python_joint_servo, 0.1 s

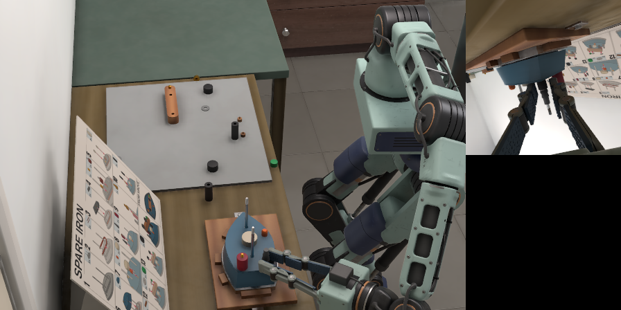R joints -94 81 -20 58 -48 94 -44, 327 468 860, 83 -54 -12, 54 84 0, 24. Torso joints 321. Base. Camera 420 1418 1988, -1 -75 -66, -100 1 1
arm.servo_j([-1.640, 1.414, -0.345, 1.013, -0.834, 1.643, -0.765])
arm.gripper.move(0.024)
torso.move(0.321)
base.move(0.000, 0.000, 0.000)

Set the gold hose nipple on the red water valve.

arm.servo_j([-1.641, 1.413, -0.346, 1.016, -0.836, 1.644, -0.767])
arm.gripper.move(0.030)
